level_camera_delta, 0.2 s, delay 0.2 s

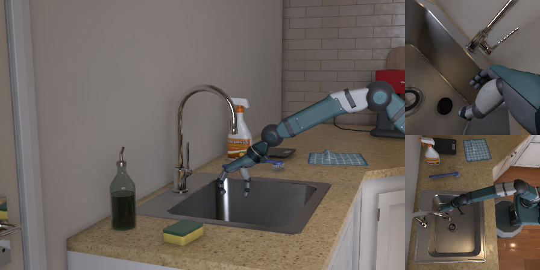R 101 486 1721, -7 100 2, -96 -7 26, 62, tips 15 9 124, 21 85 125, 4 85 126. Camera 1387, 0 16 99, 100 1 0

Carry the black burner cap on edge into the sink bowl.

R537426496500501500508t500496500i500504500m500505500
